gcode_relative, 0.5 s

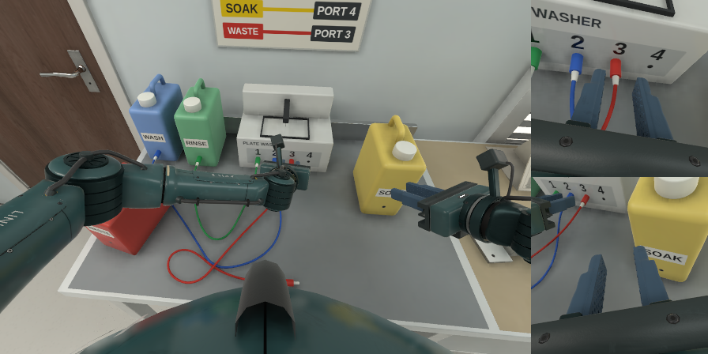R 422 -272 191, 77 35 -53, 41 -91 -1, 29. L 593 -65 92, 84 -21 -50, -22 -98 4, 29. Base. Head 0 48. Camera 108 0 582, 67 0 -74, 0 -100 0

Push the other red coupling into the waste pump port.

T2 G91 G1 X-81.3 Y25.5 Z-1.2 A-4.3 B-7.2 C-17.4 S28.5
